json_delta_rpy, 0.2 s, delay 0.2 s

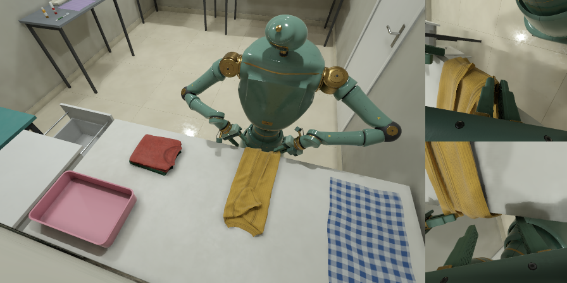R 312 -106 18, -1 68 -73, 1 -73 -68, 60. L 298 87 5, 0 -66 -75, -1 75 -66, 8. Base. Camera 1056 13 964, -58 -23 -78, -32 95 -3

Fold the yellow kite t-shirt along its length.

{"left": {"position": {"x": -0.1, "y": 1.5, "z": 0.2}, "grip": 0.05}}
